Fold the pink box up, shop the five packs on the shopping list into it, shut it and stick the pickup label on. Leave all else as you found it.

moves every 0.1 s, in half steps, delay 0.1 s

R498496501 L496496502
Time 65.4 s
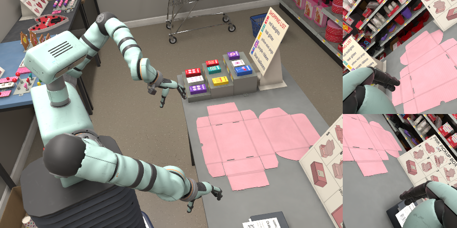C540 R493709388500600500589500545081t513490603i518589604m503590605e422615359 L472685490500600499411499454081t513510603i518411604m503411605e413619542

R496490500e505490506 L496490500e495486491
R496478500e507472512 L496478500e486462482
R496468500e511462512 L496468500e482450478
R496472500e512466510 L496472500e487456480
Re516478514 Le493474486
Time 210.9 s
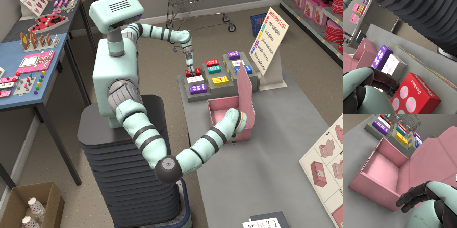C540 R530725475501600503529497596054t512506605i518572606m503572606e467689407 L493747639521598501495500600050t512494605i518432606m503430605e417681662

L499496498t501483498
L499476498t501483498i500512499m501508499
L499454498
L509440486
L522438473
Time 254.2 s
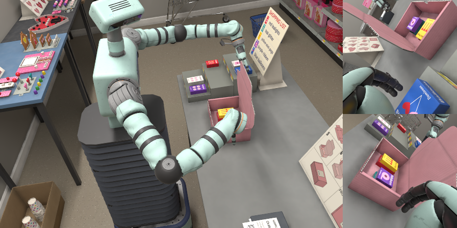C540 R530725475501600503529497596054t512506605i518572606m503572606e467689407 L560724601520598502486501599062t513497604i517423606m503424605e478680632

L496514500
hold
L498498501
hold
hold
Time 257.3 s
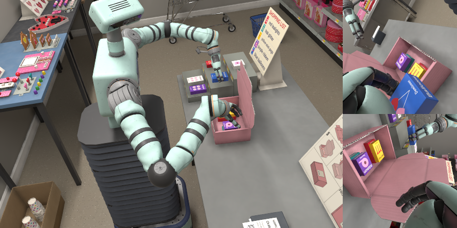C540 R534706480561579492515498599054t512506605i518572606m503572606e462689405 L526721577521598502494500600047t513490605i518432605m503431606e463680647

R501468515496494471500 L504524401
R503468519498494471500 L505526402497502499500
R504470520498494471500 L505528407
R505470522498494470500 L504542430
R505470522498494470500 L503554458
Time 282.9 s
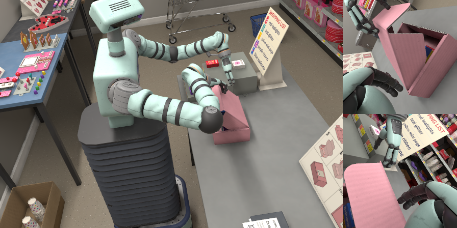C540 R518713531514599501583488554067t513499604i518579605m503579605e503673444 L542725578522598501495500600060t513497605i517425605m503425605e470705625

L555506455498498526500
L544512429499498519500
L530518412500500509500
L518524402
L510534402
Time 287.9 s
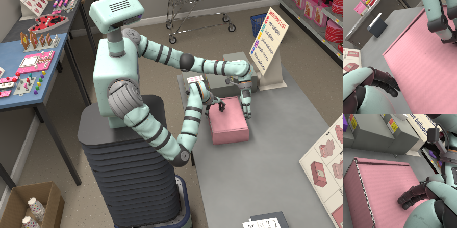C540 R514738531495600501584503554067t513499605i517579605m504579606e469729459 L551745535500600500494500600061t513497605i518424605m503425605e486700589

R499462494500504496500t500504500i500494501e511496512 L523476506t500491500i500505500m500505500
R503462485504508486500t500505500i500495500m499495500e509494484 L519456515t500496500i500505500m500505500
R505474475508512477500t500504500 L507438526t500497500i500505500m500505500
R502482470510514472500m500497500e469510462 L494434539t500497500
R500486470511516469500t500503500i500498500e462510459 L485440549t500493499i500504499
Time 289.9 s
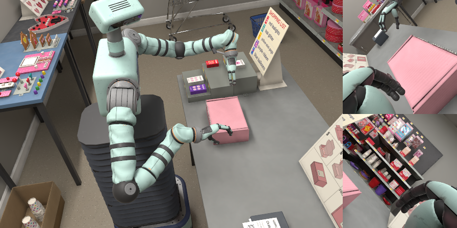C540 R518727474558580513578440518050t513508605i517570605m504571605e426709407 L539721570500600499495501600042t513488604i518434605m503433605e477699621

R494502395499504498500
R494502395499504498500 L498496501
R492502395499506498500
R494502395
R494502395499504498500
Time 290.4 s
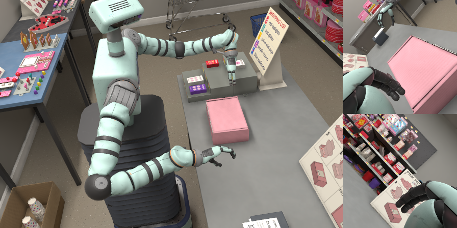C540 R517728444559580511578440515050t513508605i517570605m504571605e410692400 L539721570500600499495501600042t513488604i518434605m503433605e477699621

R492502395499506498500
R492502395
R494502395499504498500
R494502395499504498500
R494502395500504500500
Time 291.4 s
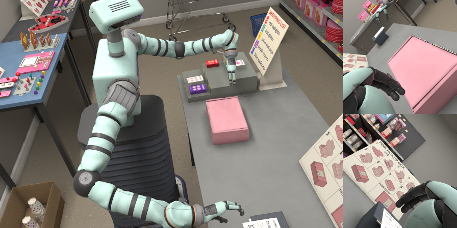C540 R515731389561579508578439510050t513508605i517570605m504571605e404688400 L539721570500600499495501600042t513488604i518434605m503433605e477699621

R496496475500502500500
hold
R499496503
hold
hold
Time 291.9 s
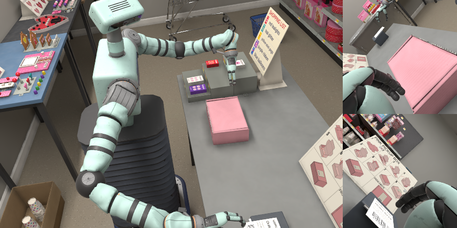C540 R514731379561579508578438509050t513508605i517570605m504571605e406688399 L539721570500600499495501600042t513488604i518434605m503433605e477699621

hold
hold
L499498503
hold
L497496504
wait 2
R502508499501502488500t500505500i500495500m500495500 L498498501
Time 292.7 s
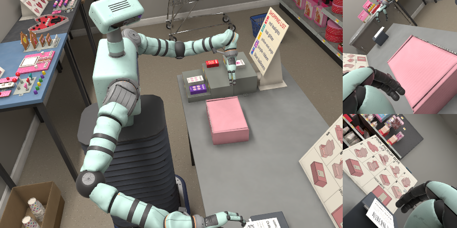C540 R514731380561579507578438509050t513508605i517570605m504571605e406688399 L539721570500600499495501600042t513488604i518434605m503433605e477699621

R507520496501502477500
R512526496502500474500i500495500m500495500
R513526495503500476500t500504500i500495500m500495500
R514522497500502479500t500504500i500495500m500495500
R518516500501502484500t500504500i500495500m500495500
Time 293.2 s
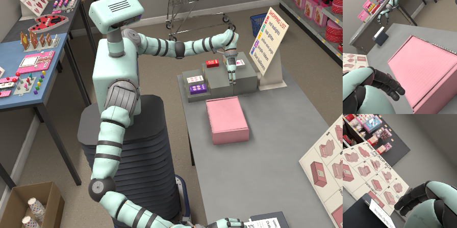C540 R518737378576565509565424507037t513514605i517563605m504564605e410703406 L539721570500600499495501600042t513488604i518434605m503433605e477699621

R522508504501500488500t500504500i500495500m500495500
R525502505501500493500t500505500i500495500m500495500
R525502505500500496500t500505500i500495500m500495500
R525502505500500496500t500505500i500495500m500495500
R515498503t499505500i500495500m500495500
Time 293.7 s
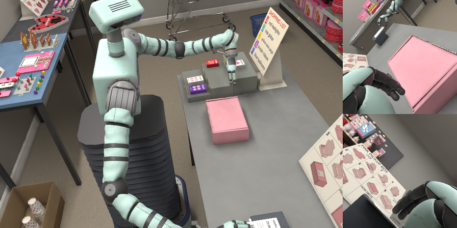C540 R525740379581558509558419507023t513520605i517556605m504556605e419711409 L539721570500600499495501600042t513488604i518434605m503433605e477699621

Rt499505500i500495500m500495500
Rt500505500i500494500m500494500
Rt500505500i500494500m500494500
Rt500506500i500494500m500494500
Rt500506500i500494500m500494500
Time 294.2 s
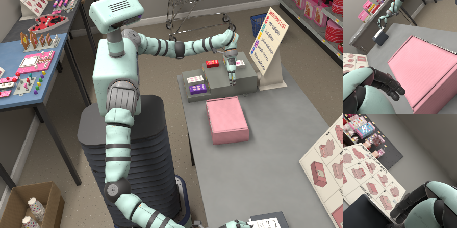C540 R526740379581557509557418507008t513527605i517548606m504548606e421712409 L539721570500600499495501600042t513488604i518434605m503433605e477699621

Rt500506500i500495500m500494500
R498494501t500507499i500498499m500499499
R496484502501500497500t501507498i500494498m500497498
R492470502502500495500t502515494i499488495m500494496
R487454500501500493500t503520490i499483492m500491495
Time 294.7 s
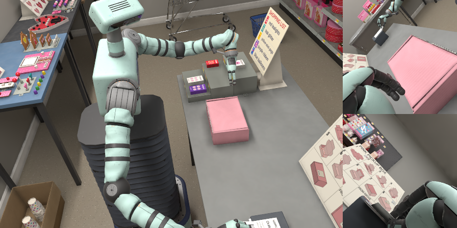C540 R526738379582556509556417506000t513533605i518544606m503545605e420711409 L539721570500600499495501600042t513488604i518434605m503433605e477699621

R484442499501500493500t503521490i499483492
R488434502501500493500m501492496
R489430506499500494500
R491434521499500494500t503521490
R492442540502500495500
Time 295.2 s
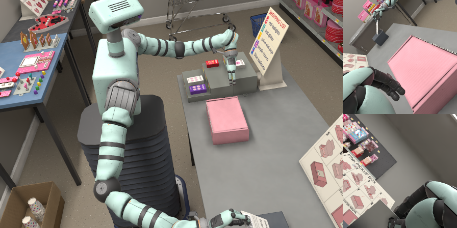C540 R523722379585552509551414506000t513534604i516542605m503542604e413707407 L539721570500600499495501600042t513488604i518434605m503433605e477699621

R495464568
R498484594499500498500
R500494606499502498500
R500496606
R500496606
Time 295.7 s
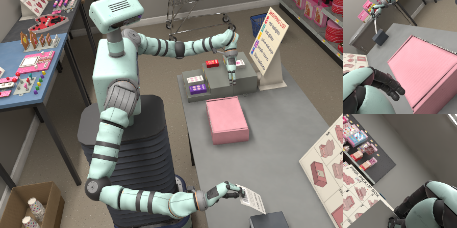C540 R523716402586550507550414505000t513535604i516542605m503542604e404709411 L539721570500600499495501600042t513488604i518434605m503433605e477699621

R500498606
R500498606
R499496605502500499500
R499496605
R500496606500500500500
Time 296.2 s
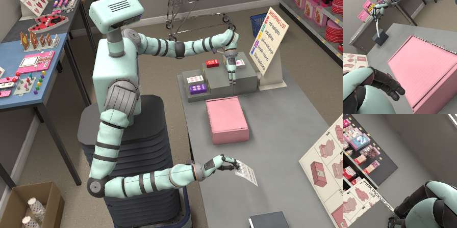C540 R523716431586550507550413504000t513535604i516542605m503542604e401718421 L539721570500600499495501600042t513488604i518434605m503433605e477699621

R500496606
R500498604500500500500e517534541
R500498604
R499498605500500500500
R499496605
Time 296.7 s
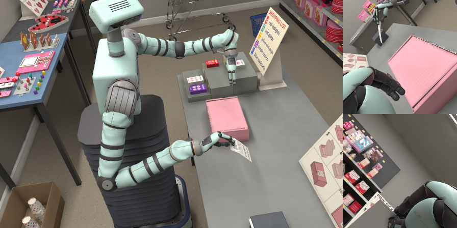C540 R523716457586550506550413503000t513535604i516542605m503542604e405728434 L539721570500600499495501600042t513488604i518434605m503433605e477698621

R500496606t502520490i499484492m501494497
R499498605500500500500e522530576
R500498604e524524571
R500498604e532516556
R499498605500500500500e538512541
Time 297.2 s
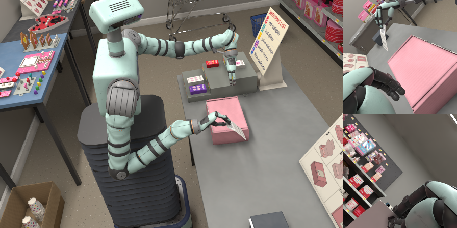C540 R524716489587550505550413503000t513535604i519541605m505543605e410737455 L539721570500600499495501600042t513488604i518434605m503433605e477699621

R499500605e546512532
R500498604e555510527
R499498598e562508524
R499498589500500500500e565506520
R499498571m499492496e557502518
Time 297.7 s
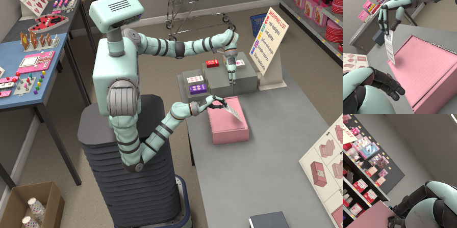C540 R524716517587550504549413502000t513535603i519541605m505543605e423740465 L539721570500600499495501600042t513488604i518434605m503433605e477698621

R498498548e541500513
R497498524e522500507
Re510500502
hold
hold
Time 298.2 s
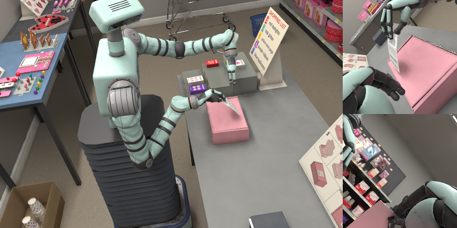C540 R524716526587550503550413503000t513535603i519541605m503543605e432740468 L539721570500600499495501600042t513488604i518434605m503433605e477699621

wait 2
R498498496
R499498494
hold
R499498498
hold
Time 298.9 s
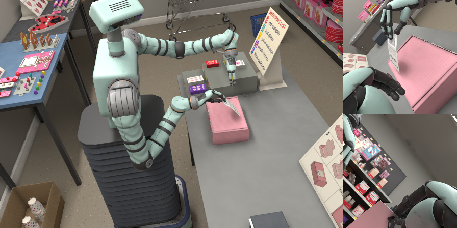C540 R524716526587550504550413503000t513535603i519541605m503543605e431740468 L539721570500600499495501600042t513488604i518434605m503433605e477699621

hold
R496514500501500502500e506500490 Lt500495500i500505500m500505500
R494530501501502502500e510498481 L497496495
R489532501500502504500e501498486 L497500477499500498500t500495500i500505500m500505500
R486530499501500506500e487500493 L497502452t500496500i500504500m500505500
R480530497499500507500e479502495 L496506428t500496500
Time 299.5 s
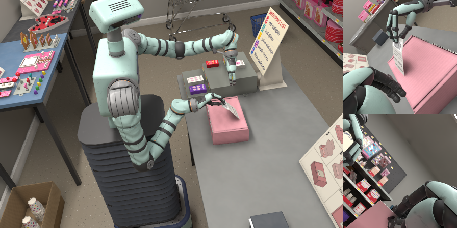C540 R523721526586551503551414502000t513535603i519541605m503543605e432740465 L539721568501600498495502600033t513484604i518438605m504438605e477699620

R478528498500500509500 L495508410498500501500t500494499i500504499m500502499
R481526499501500511500 L494508399t500499500i500501500m500501500
R483526498499500512500 L495508396t500495499i500504499m500502499
R485524497499500512500 L496516403t501487497i500509498m500505499
R486520499499500512500 L496522412t500498500i500501500m500501500e508512433
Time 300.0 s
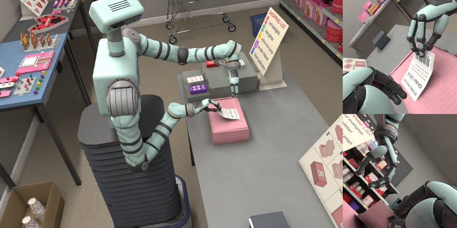C540 R518730526581559503559419502000t513535603i519541605m503543605e426740464 L539724544500600498496502600025t513479604i518442605m504442605e482701606

R488518499499500512500t503520491i497484492m501491495 L496520432t500505501i500496501m500498501
R489516501498500510500 L496516454t499508502
L497508477
R496500500501500502500
L497498499
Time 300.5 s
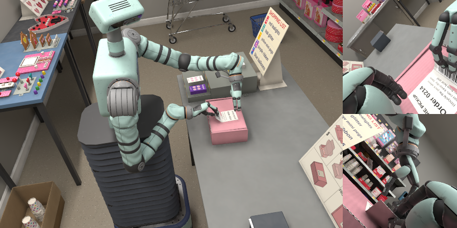C540 R516735525576565502565424503000t512534604i518541605m502542605e423740465 L538729528500600498495502600024t513479604i518442605m504442605e484703594

hold
hold
hold
R498496501
hold
hold
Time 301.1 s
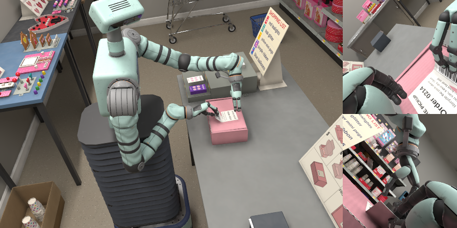C540 R515735525575566503566425502000t512534604i517541605m502542605e423740465 L538730528500600497495503600026t513480605i518442605m504441605e483703594

L494510497
L487526493
L487532493500502500500e492512502
L490530494e497504506
L495524498e497504504
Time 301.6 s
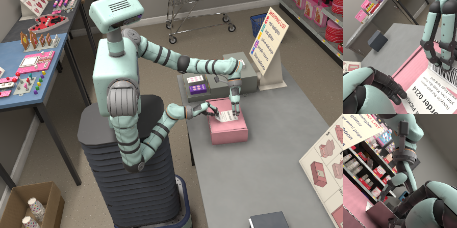C540 R515735525575566503566425502000t512534604i517541605m502542605e423740465 L537736526500600498496502600026t513480605i518442605m504441605e482705594

L496516500e496504500
L491510500
L484510499
L477510499t502500500
L470510500t505500500
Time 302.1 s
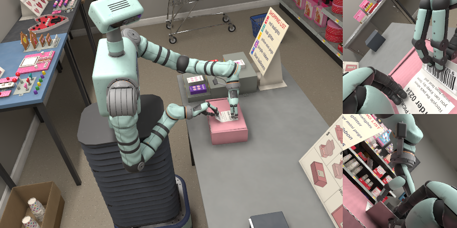C540 R515735525575566503566425502000t512534604i517541605m502542605e423740465 L535738526501600498496502600026t508480604i518442605m503442605e481706595

L466510500t508500501
L465510498t508500501
L470508498t508501501m500499501
L475508500t508501501
Lt508501501
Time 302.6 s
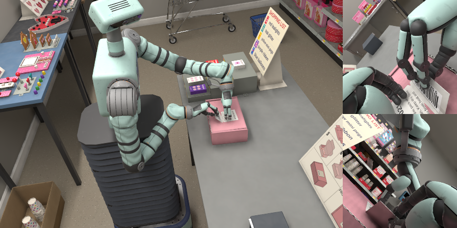C540 R515735525575566503566425502000t512534604i517541605m502542605e423740465 L527738525501600498496502600025t511479604i518442605m503442605e478709599

hold
Lt507502501
Lm500499501
Rt502516493i499488494m502493495 Lt507502501
Rt501506498i500496498m501498499
Rt500499500i500501500m500501500
